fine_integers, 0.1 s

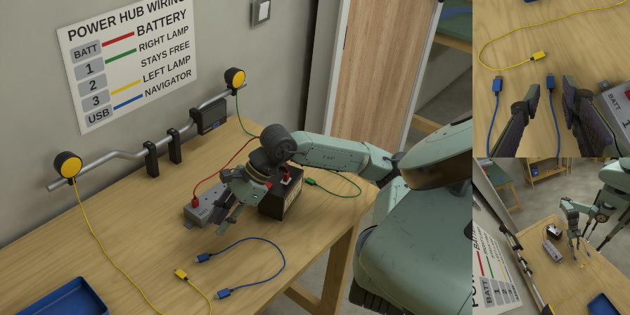R 616 74 961, 23 55 -80, 92 -39 -1, 30. Camera 19 647 1823, 54 -57 -62, -72 -69 0
61605,7364,96084,-22406,-14791,-7438,3017

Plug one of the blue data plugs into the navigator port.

62209,9247,93315,-21789,-15346,-7407,3223
